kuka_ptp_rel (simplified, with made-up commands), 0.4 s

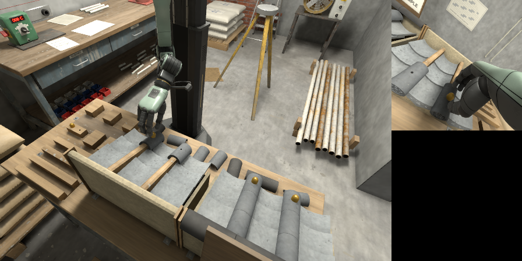R joints -45 -2 117 -33 -70 38, 509 287 188, 31 4 -95, 95 10 31, 41, tips 19 25 148, 31 85 150, 9 85 150, -13 48 79. Torso joints 715. Base. Camera 905 739 788, -59 -37 -72, -56 83 3

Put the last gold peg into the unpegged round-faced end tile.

PTP_REL {A1 13.02, A2 -3.18, A3 3.15, A4 11.41, A5 2.76, A6 -11.91}
GRIP(40.2)
SET_thumb({thumb_x 0.0, thumb_y 1.5, thumb_z -0.8})
